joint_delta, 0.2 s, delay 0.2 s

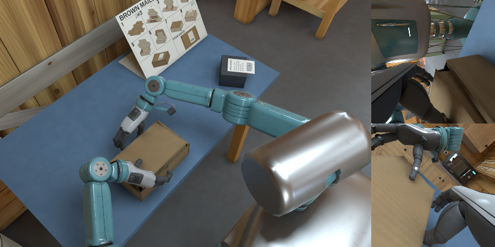R joints 81 4 -61 37 104 -68 -70, 620 15 892, 1 24 -97, 4 97 24, 60, tips 15 10 125, 21 85 126, 4 84 126. L joints 58 25 -41 88 102 -93 -132, 473 44 915, 25 -70 -67, 96 27 7, 88, tips 12 7 124, 21 -96 126, 4 -96 126. Torso joints 258. Base. Camera 119 324 1823, 36 -44 -82, -74 -67 3

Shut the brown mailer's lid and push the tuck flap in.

R499500500502500502502488t501507500i500494500m500497499 L488500498490497504490502t508502500i500500500m500500500 B500500500
